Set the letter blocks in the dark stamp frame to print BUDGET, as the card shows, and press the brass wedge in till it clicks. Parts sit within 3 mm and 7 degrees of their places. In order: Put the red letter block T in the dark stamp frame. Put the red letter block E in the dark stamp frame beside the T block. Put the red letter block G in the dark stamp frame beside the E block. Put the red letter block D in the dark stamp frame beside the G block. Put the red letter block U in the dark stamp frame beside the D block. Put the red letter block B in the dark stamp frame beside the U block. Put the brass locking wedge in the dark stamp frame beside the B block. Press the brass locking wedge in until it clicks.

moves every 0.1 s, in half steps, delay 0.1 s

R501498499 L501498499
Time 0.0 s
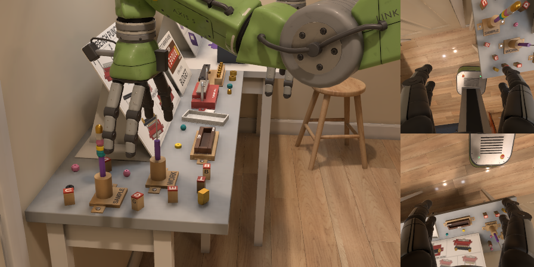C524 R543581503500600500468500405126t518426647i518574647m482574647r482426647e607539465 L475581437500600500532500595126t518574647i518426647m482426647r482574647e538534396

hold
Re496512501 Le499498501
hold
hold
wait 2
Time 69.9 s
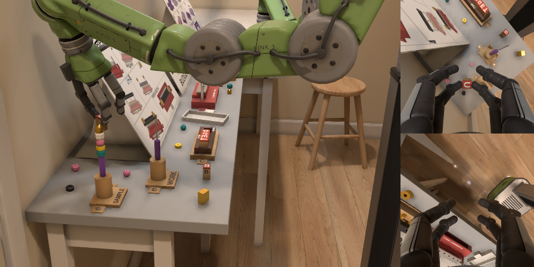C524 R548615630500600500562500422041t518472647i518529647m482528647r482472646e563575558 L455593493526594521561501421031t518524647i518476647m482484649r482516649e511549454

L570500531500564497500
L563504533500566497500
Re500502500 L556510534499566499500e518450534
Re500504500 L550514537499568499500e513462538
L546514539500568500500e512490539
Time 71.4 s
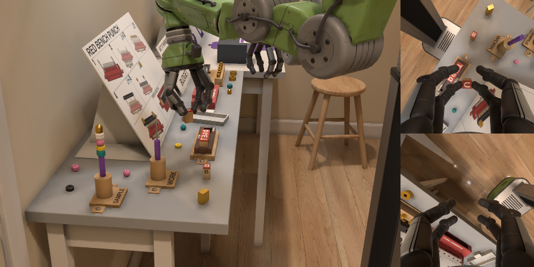C524 R548615630500600500562500422041t518472647i518529647m482528647r482472646e563576558 L495606525513594468405502468031t518524647i518476647m482484649r482516649e531544482

L530526535504552487500
L523524528503542486500
Re500498503 L516520521501530484500e496510524
L509522511501518487500
L504524504503508494500
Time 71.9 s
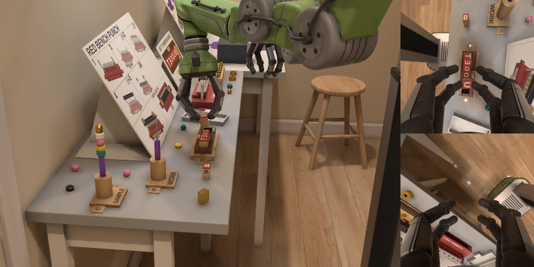C524 R548615630500600500562500422041t518472647i518529647m482528647r482472646e563575558 L501613533511593464401515508031t518524647i518476647m482484649r482516649e531546489

L503516500
hold
hold
hold
L500500497500500500500
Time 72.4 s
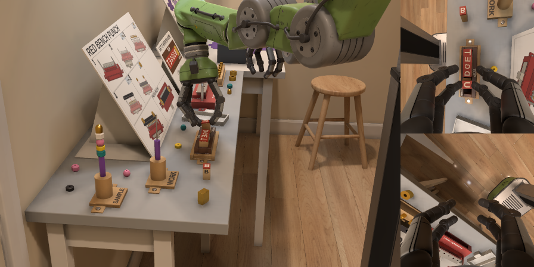C524 R548615630500600500562500422041t518472647i518529647m482528647r482472646e563575558 L501616533512593465402516510031t518524647i518476647m482484649r482516649e531547489

L500502497500502500500
L501502496
L501502496
L500502497
L499502499
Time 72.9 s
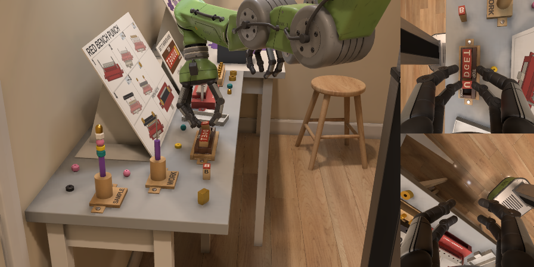C524 R548615630500600500562500422041t518472647i518529647m482528647r482472646e563575558 L501617533512593464402517511031t518524647i518476647m482484649r482516649e531548489

L503504497500500508500
L507508496500500514500
L511510494502500518500
L511510494503500520500
L510508493502500516500
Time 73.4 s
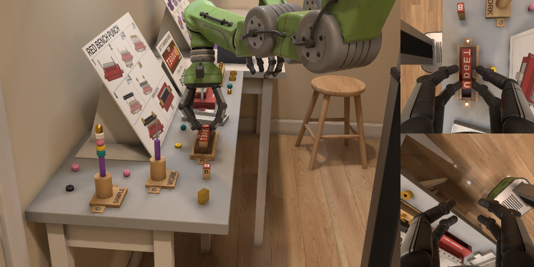C524 R548615630500600500562500422041t518472647i518529647m482528647r482472646e563575558 L502619533500594465401504511031t518524647i518476647m482484649r482515649e536553485

L504506493500500508500
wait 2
L503500497
hold
Lm500510497r500490497
Lm500504499r500496499
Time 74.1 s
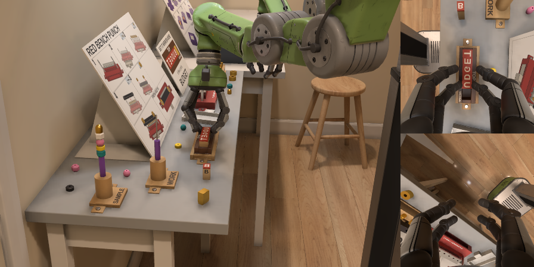C524 R548615630500600500562500422041t518472647i518529647m482528647r482472646e563575558 L502620532497594466401500511031t518524647i518476647m482484649r482517649e538554484

Lt500501500i500499500m500499500r500501500
Lt500502500i500498500m500499500r500501500
Lt500503500i500497500m500498500r500502500
Lt500503500i500497500m500498500r500502500
Lt500505500i500494500m500494499r500506499
Lt500505500m500489498r500511498
Lt500503500i500498500
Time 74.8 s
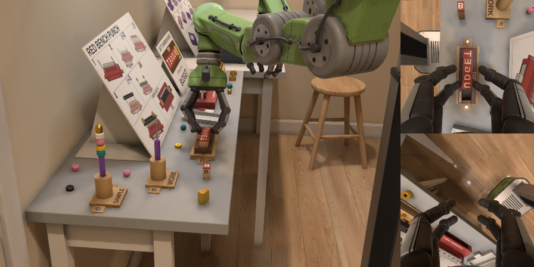C524 R548615630500600500562500422041t518472647i518529647m482528647r482472646e563575558 L502620532497594465401500511043t518530647i518470647m482478648r482522648e538554484

Lt500499500i500501500
Lt500497500i500502499r500502499
Lm500500499
Lt500499500
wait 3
L501496499
L500482497
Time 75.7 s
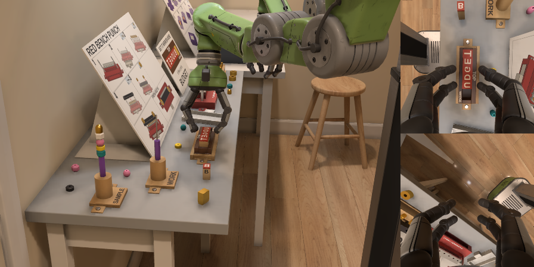C524 R548615630500600500562500422041t518472647i518529647m482528647r482472646e563575558 L502620532497594465401500511040t518528647i518472646m482472646r482528647e538554484

L500468494500502500500
L501472484500512500500
L501482473497524500500
L499490463497538500500
L498494453497548500500
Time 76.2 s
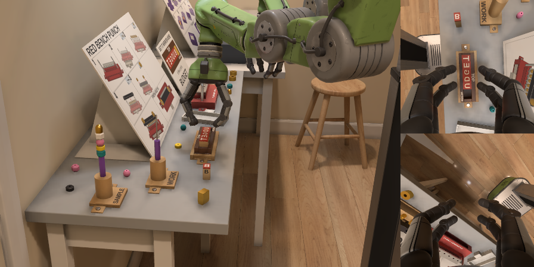C524 R548615630500600500562500422041t518472647i518529647m482528647r482472646e563575558 L502615528492594466403500523040t518528647i518472646m482472646r482528647e541552478

L497498442496558501500
L497500436494566503500
L499502435496568504500
Re499498501 L497504436496568504500e542528410
L497506436496568504500
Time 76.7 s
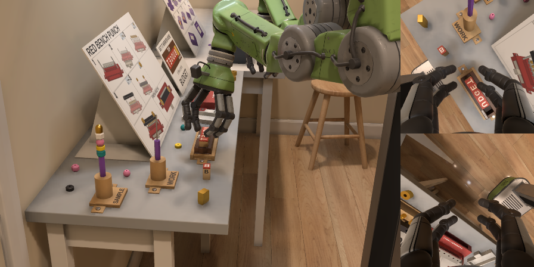C524 R548615630500600500562500422041t518472647i518529647m482528647r482472646e563575558 L500614513472592475432500574040t518528647i518472646m482472646r482528647e552558456

L499506435496568504500
L500506436497566506500
L502508441497560506500
L500508450499550504500
L501510462499540504500
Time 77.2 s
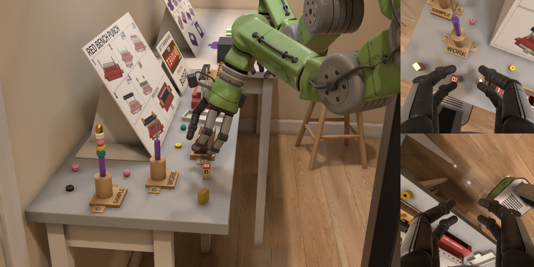C524 R548615630500600500562500422041t518472647i518529647m482528647r482472646e563575558 L499616497458590495487500599040t518528647i518472646m482472646r482528647e564560431

L501514473499528501500
L501516484499516501500
L503510491
hold
L500500497
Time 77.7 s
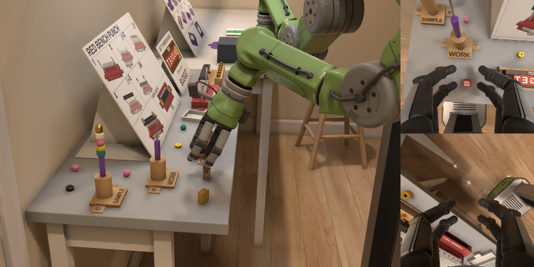C524 R548615630500600500562500422041t518472647i518529647m482528647r482472646e563575558 L499619492456590502506501600040t518528647i518472646m482472646r482528647e568560426

hold
hold
hold
L500508500t500496500i500504500m500504500r500496500
L500516500501498499500
L501518499t500499500i500500501m500501500r500499500e500516500
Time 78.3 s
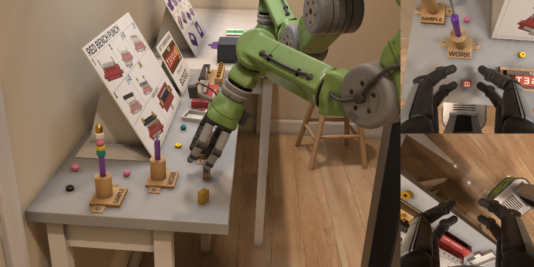C524 R548615630500600500562500422041t518472647i518529647m482528647r482472646e563575558 L499621493456590502505500600035t518525647i518474646m482475646r482526647e567561426

L501518499t500493498i500509498m500509498r500490498
L501512499t500499500i500502500m500501500r500499500
L500508497t500496499i500506499m500506499r500494499
Lt500503501i500498501m500497501r500503501
L501500499i500498501
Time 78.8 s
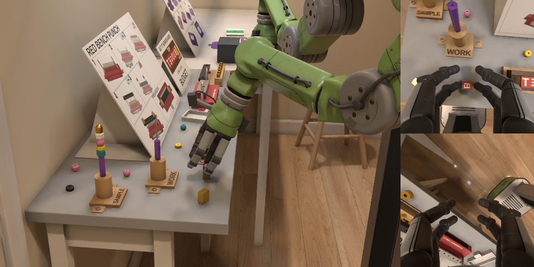C524 R548615630500600500562500422041t518472647i518529647m482528647r482472646e563575559 L499624493457590502505500600027t518522646i518479646m482479646r482521646e567563426

hold
hold
Lt500497500i500503500m500502500r500497500
Lt500492500i500505500m500507500r500495500
Lt500495500i500505500m500504500r500495500
Lt500495500i500505500m500504500r500495500
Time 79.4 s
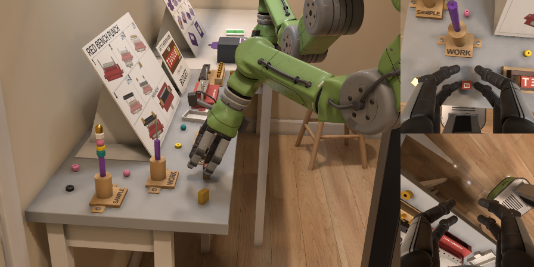C524 R548615630500600500562500422041t518472647i518529647m482528647r482472646e563575559 L499624493457590502505500600021t518518647i518480647m482481646r482519647e567563426

Lt500496500i500505500m500504500r500495500
Lm500504500
Lt500498499i500504499m500503499r500496499
Lt500493497i500511495m500512495r500488495
L500496497t500488494i500518491m500519491r500480490
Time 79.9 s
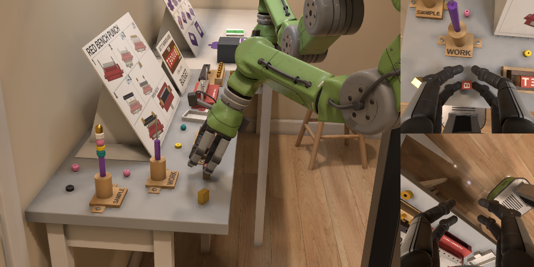C524 R548615630500600500562500422041t518472647i518529647m482528647r482472646e563575559 L499624493457590502505500600009t518513645i518488645m482484646r482516647e567563426

L500482497i500516492m500519492r500480491
L500464500500498500500t500494497i500509496r500481492
L503458508501490501500t500502501i500498501m500509497r500491497
L503458520501480501500t500506502i500492503m500502499r500497499
L502466532503466500500
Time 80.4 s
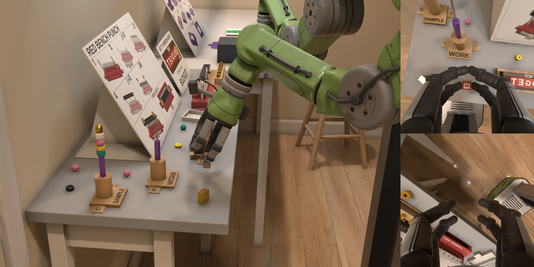C524 R548615630500600500562500422041t518472647i518529647m482528647r482472646e563575559 L499615495456590500497499600000t518510644i518493643m482484646r482515646e566561428

L501472545506456500500t500502501i500497501m500506498r500494498
L504476557506448500500t500494498i500509497m500515495r500485494
L505480561506440503500t500486494i500520491m500525489r500475488
L506484564506438503500t500484492i500522488m500529486r500471485
L507486565506438503500t500491495i500512493m500524489r500476488
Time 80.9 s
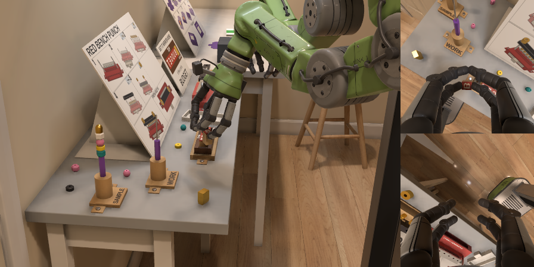C524 R548615630500600500562500422041t518472647i518529647m482528647r482472646e563575558 L500610510459590482449494586000t518507643i518496642m482484645r482514646e555560450

L507488565507440504500t500499499i500502499m500514495r500486494
L508490566507440504500t500506502i500492503m500504499r500496499
L508494566506438506500t500507502i500490503m500502499r500497499
L508496566506440506500r500497499
L510500562506446506500t500497499i500503499m500511496r500489496
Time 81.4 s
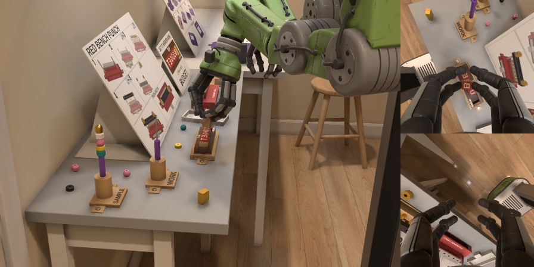C524 R548615630500600500562500422041t518472647i518529647m482528647r482472646e563575558 L502608528471589464410488542009t518514645i518488644m482483646r482516646e547554477

L508504555504452504500t500488495i500516493m500521491r500479490
L505512541504462504500t500480490i500528485m500533483r500467482
L503520528504472504500t500484491i500523486m500533482r500467481
L503528511503484503500t500492496i500512493m500525488r500475488
L501530501503494500500t500499499i500503498m500516493r500484493
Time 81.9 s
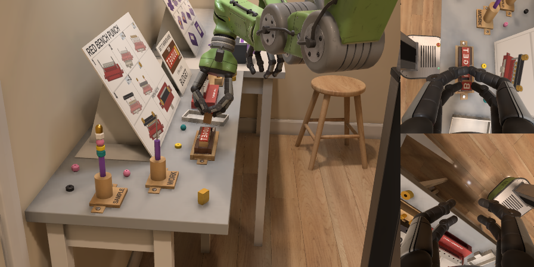C524 R548615630500600500562500422041t518472647i518529647m482528647r482472646e563575558 L504613538480588457402484511000t518507642i518497641m482484645r482514645e542552492

L500520497t500506502i500493503m500506498r500494498
Lt500508503i500489504m500502500r500498500
Lr500497499
Lt500496498i500504498m500513495r500487495
L503498497t500485493i500520490m500526488r500475488
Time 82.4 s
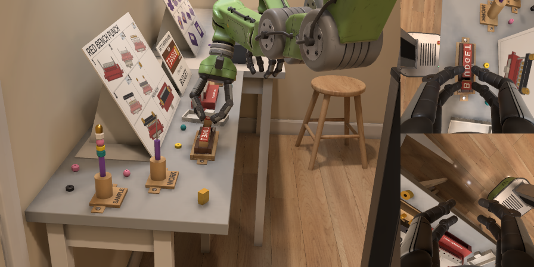C524 R548615630500600500562500422041t518472647i518529647m482528647r482472646e563575558 L504616538481589458402484510010t518514645i518488645m482483646r482515646e542553491

Lt500479488i500530482m500535480r500466480
L501502496t500485492i500522487m500533481r500467481
L500504494499500499500t500492497i500512494m500525488r500475488
L500506494t500499500i500502499m500516494r500484493
L501504496t500506502i500493503m500506498r500494498
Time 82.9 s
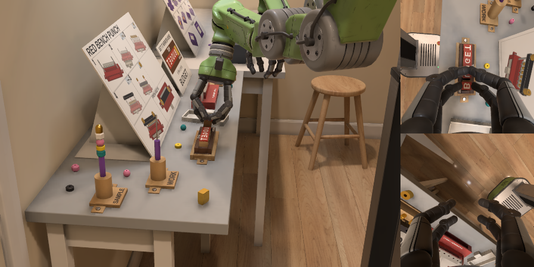C524 R548615630500600500562500422041t518472647i518529647m482528647r482472646e563575558 L504617537482588457402485510000t518507643i518496641m482484646r482514646e541554491

L506502497t500509502i500489504m500502499r500498499
L506502497501500499500t500507502r500497499
L501504499500500492500t500496499i500505498m500514495r500486495
L494508497498500484500t500483493i500523488m500528487r500472486
L491510497498500482500t500473485i500536476m500541474r500459473
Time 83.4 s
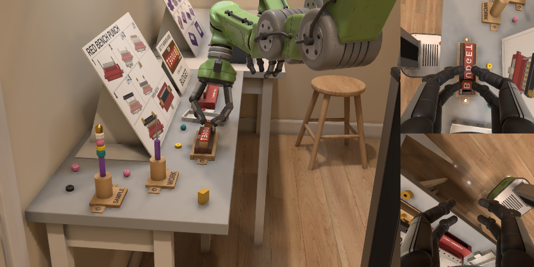C524 R548615630500600500562500422041t518472647i518529647m482528647r482472646e563575558 L504618537487589457401491510000t518508642i518495641m482484646r482515646e539553492

L493510496498500482500t500480487i500528480m500540474r500459473
L494508494500500486500t500486492i500519488m500533481r500466480
L498506493501500493500t500493496i500510495m500525488r500474487
Lt500500499i500501499m500516493r500483493
L501498496t500507502i500492504m500507498r500493498
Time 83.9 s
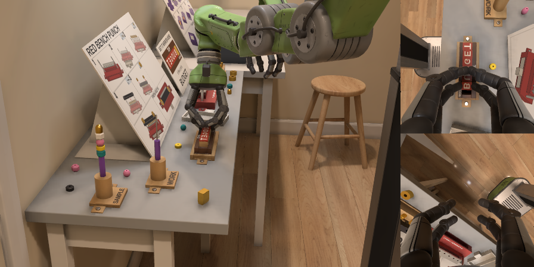C524 R548615630500600500562500422041t518472647i518529647m482528647r482472646e563575558 L502621536496590456401501510000t518508642i518496641m482484646r482514646e536552494

L500500497500500500500t500509503i500487505m500502499r500498499
L501500499i500489504
Lt500494498i500507496m500517493r500483493
Lt500480490i500528484m500532483r500468482
Lt500471482i500539472m500544470r500456469
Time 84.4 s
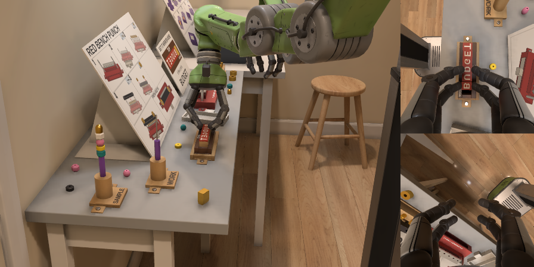C524 R548615630500600500562500422041t518472647i518529647m482528647r482472646e563575558 L502621536497590456401501510000t518508642i518496640m482484645r482514645e536552494

Lt500479487i500528480m500542472r500458471
Lt500486492i500519488m500536479r500464479
Lt500492495i500511494m500528486r500472485
Lt500499499i500502499m500519492r500481492
Lt500506502i500493504m500510497r500490497
Lt500510504i500486506m500502500r500498500
Lt500508503i500489505m500504499r500496499
Lt500492496i500510494m500522490r500478490
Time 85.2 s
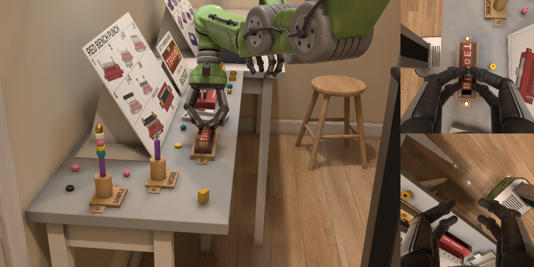C524 R548615630500600500562500422041t518472647i518529647m482528647r482472646e563575558 L502621536496590456401501510010t518515644i518489644m482483646r482515646e536552494

Lt500476487i500531480m500537478r500463477
Lt500471483i500537473m500544470r500456469
Lt500481488i500526481m500543471r500458470
Lt500487492i500518489m500535479r500465478
Lt500494496i500510495m500527486r500473486
Lt500501500i500501500m500519492r500482492
Lt500507503i500492504m500509497r500491497
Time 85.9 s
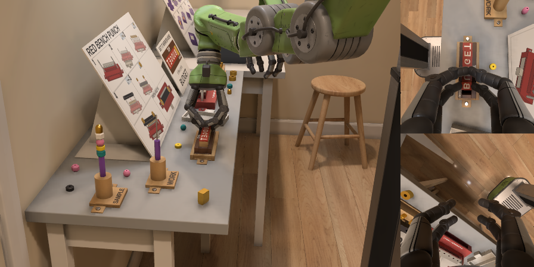C524 R548615630500600500562500422041t518472647i518529647m482528647r482472646e563575558 L502621536496590456401501510000t518508641i518497639m482484645r482514645e536552494

Lt500511504i500485506m500502499r500498499
Lt500508503i500489505m500504499r500495499
Lt500490496i500512494m500524490r500477489
Lt500474486i500534478m500539476r500461475
Lt500471483i500538473m500544470r500456469
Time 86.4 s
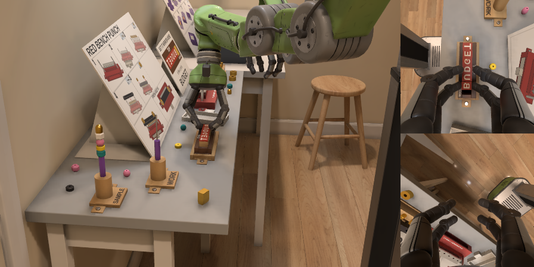C524 R548615630500600500562500422041t518472647i518529647m482528647r482472646e563575558 L502621536496590456401501510001t518510642i518493641m482484645r482515646e536552494

Lt500481488i500526481m500542471r500458470
Lt500487493i500517490m500535480r500465479
Lt500493495i500510494m500529485r500471484
Lt500498497i500505497m500524488r500477488
Lt500511502i500489504m500508496r500493496
Lt500523506i500473508m500492501r500510501
Lt500523506i500470508m500487501r500513501
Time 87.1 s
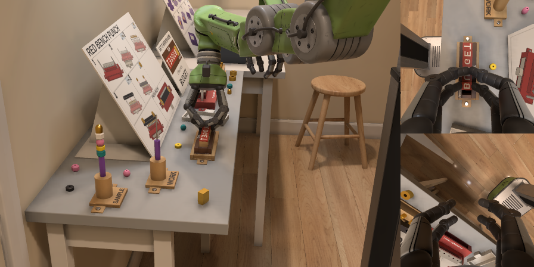C524 R548615630500600500562500422041t518472647i518529647m482528647r482472646e563575558 L502621536496590456401501510004t518513641i518493641m482484645r482515645e536552494

Lt500515503i500479504m500486501r500515501
Lt500504501i500492501m500492501r500508501
Lt500499500i500499500
L501496496i500501500
L501484496t500498500i500502500m500501500r500499500
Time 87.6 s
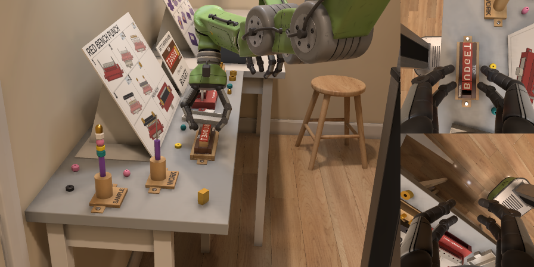C524 R548615630500600500562500422041t518472647i518529647m482528647r482472646e563575558 L502621536496590456401501510047t518531646i518469647m482471647r482529647e536552494

L503470494
L502470483500494500500
L502480463500486500500t500499500i500501500
L500490439500478500500i500501500
L501496421499470499500t500499500
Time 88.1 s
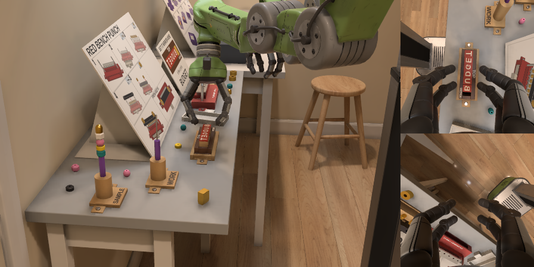C524 R548615630500600500562500422041t518472647i518529647m482528647r482472646e563575558 L503615531499590457400501503043t518529646i518470647m482472647r482528647e536551486

L501500404499464499500t500499500i500502500
Re500502503 L501504392497460500500i500501500e507498421
Re500504503 L502506385497456500500e511494419
Re500504503 L502506385497454500500e514496419
L502506385497454500500
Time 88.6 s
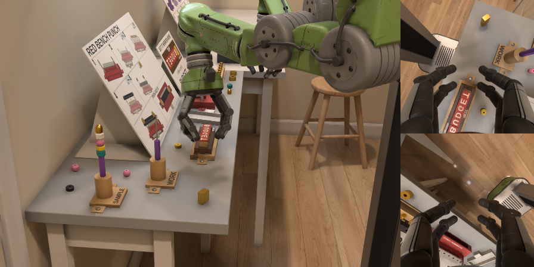C524 R548615630500600500562500422041t518472647i518529647m482528647r482472646e563576559 L503616503515590460405501468041t518528646i518472647m482472647r482528647e540552464

L501506384497456500500
L501506387497458500500
L501506392497458500500
L500506408496464499500
L501506426497470497500
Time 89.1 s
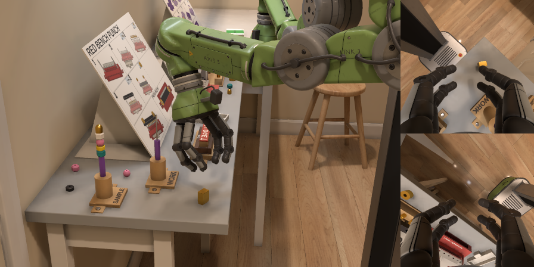C524 R548615630500600500562500422041t518472647i518529647m482528647r482472646e563576559 L503617474529590469426500433041t518528646i518472647m482472647r482528647e547554446

L502510446499480499500e512516479
L501514467499488501500e510520487
L502512483497494500500
L501504493
hold
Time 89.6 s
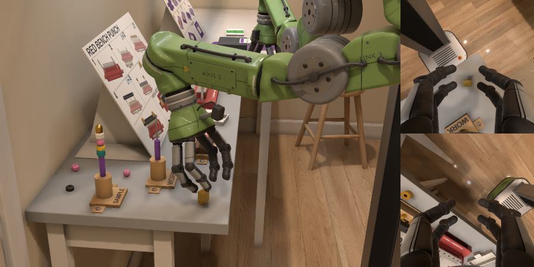C524 R548615630500600500562500422041t518472647i518529647m482528647r482472646e563576559 L504620464534590472436500423041t518528646i518472647m482472647r482528647e548557443

hold
Re500488497 L501508499500498500500i500502500m500501500r500499500
L500516497501496501500
L500520497t500491498i500514496m500514496r500486496
L501518499t500498500i500503500m500502500r500498500
